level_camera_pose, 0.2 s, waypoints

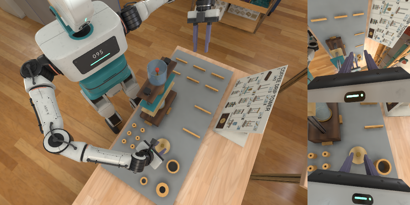R -5 890 128, 35 87 35, 70 0 -71, 42. L 200 613 550, 3 79 -61, 87 -32 -37, 42. Base. Camera 970, -4 91 40, 100 5 0
R499722282535587535570500429042 L550653387503579439587468463042 B500500500

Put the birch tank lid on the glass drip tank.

R499723282
